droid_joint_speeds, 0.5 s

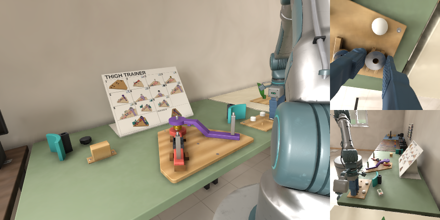R joints 43 39 90 -6 42 121, 492 -451 27, 7 -16 -98, 35 -92 18, 36. Torso joints 20. Base. Camera -110 261 321, 93 -24 -29, -27 -96 -7

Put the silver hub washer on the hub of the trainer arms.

[-0.13, -0.29, 0.17, 0.04, 0.12, -0.15, 0.70, 0.000, 0.000, 0.000, 0.000]
